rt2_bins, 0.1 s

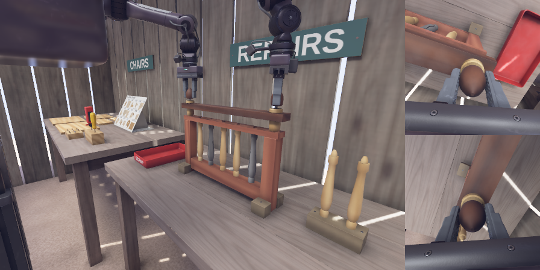R 538 -270 360, 0 0 -100, 92 39 0, 35. L 568 149 360, 0 0 -100, -18 98 0, 35. Base. Camera -38 -539 406, 68 69 -25, 71 -71 0

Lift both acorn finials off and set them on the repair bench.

0 128 128 134 127 127 125 254 128 129 134 128 128 128 255 128 128 128
